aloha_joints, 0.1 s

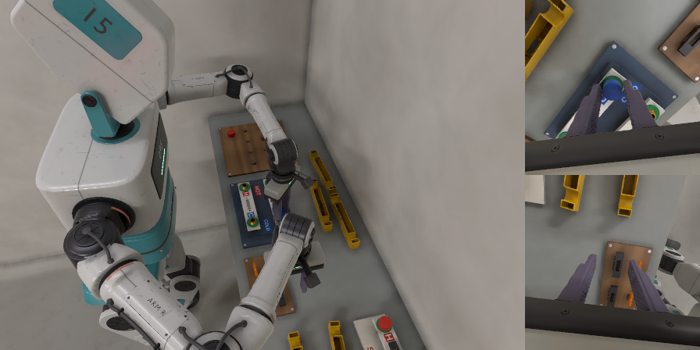R joints 89 50 -95 111 -93 85 -36, 428 -217 108, 0 0 -100, -99 -12 0, 53. L joints 83 23 -96 96 -97 82 -143, 441 61 62, 0 0 -100, -60 -80 1, 37. Torso joints 387. Base. Camera 325 -643 991, 6 68 -73, 99 -10 -2
[1.443, 0.394, -1.667, 1.671, -1.699, 1.437, -2.491, 0.29, 1.545, 0.880, -1.653, 1.930, -1.621, 1.482, -0.635, 0.41, 0.387, 0.000, 0.000, 0.000]

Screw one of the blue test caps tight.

[1.440, 0.399, -1.665, 1.676, -1.704, 1.436, -1.984, 0.35, 1.544, 0.880, -1.653, 1.930, -1.621, 1.481, -0.635, 0.41, 0.388, 0.000, 0.000, 0.000]
